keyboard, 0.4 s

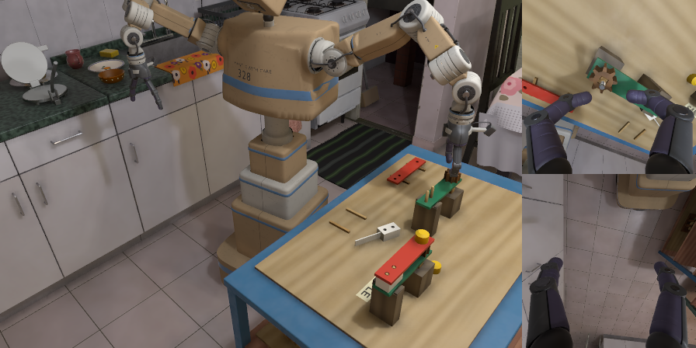R -454 613 1455, 0 100 0, 81 0 -59, 126, tips 0 -74 146, 0 74 147. L 481 671 1007, 1 100 0, -21 0 -98, 43, tips 0 30 130, 0 -30 131. Base. Camera 1630, -3 55 84, 100 6 0

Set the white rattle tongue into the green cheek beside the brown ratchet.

L> a39 r6 s21 e31 x1
